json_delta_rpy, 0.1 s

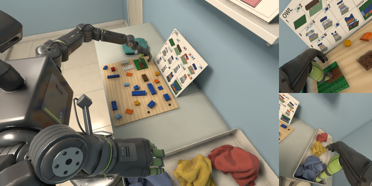R 370 -261 414, 0 0 -100, 100 0 0, 96, tips 15 -12 123, 21 106 124, 4 106 125, -13 107 122, -28 104 102. L 543 517 62, 0 0 -100, -99 -11 0, 41, tips 15 -19 124, 24 -75 125, 6 -75 125, -10 -40 66, -22 -39 59. Base. Camera 377 -349 820, 7 59 -80, 99 -16 -3

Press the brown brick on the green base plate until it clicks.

{"left": {"position": {"x": 0.2, "y": -0.1, "z": -4.2}}}
